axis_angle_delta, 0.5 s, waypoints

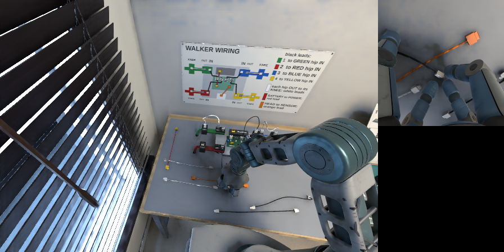R 372 59 36, 0 0 -100, -97 -26 0, 90, tips 0 -94 158, 20 0 157, 0 16 157, -20 0 158. Base. Camera 17 178 807, 65 13 -75, 19 -98 0

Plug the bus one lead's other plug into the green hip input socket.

position: 0.2 0.2 -0.9; rotation: 0.42 -0.81 -0.40 0.1; gripper: 9.0; thumb: 0.0 0.0 0.0; index: 0.0 0.0 0.1; middle: 0.0 0.0 0.0; ring: 0.0 0.0 0.1
base: 0.0 0.0 0.0
